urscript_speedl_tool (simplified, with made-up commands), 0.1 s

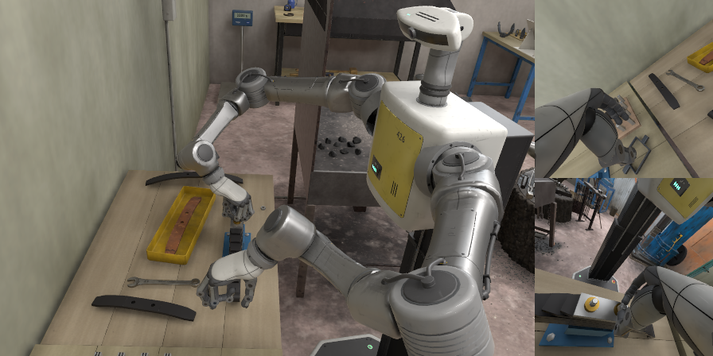R -54 791 1060, 0 100 1, 94 0 -34, 3, tips 18 38 122, 19 65 123, 7 48 68, -11 46 61. L -47 705 659, 0 100 0, 100 0 2, 50, tips 13 -17 134, 26 -84 135, 7 -84 135, -11 -44 72. Base. Camera 939, 3 52 86, 100 -5 0

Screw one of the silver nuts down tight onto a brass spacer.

right: speedl(in_tool([0.005, -0.004, 0.000, 0.01, 0.03, 2.26]), a=5)
right: rq_move(255)
right: set_thumb([0.000, 0.000, 0.000])
right: set_index([0.000, 0.000, 0.000])
right: set_middle([0.000, 0.000, 0.000])
right: set_ring([0.000, 0.000, 0.000])
left: speedl(in_tool([0.000, 0.000, 0.000, 0.00, 0.00, 0.00]), a=5)
left: rq_move(131)
left: set_thumb([0.000, 0.000, 0.000])
left: set_index([0.000, 0.000, 0.000])
left: set_middle([0.000, 0.000, 0.000])
left: set_ring([0.000, 0.000, 0.000])
set_base([0.000, 0.000, 0.00])
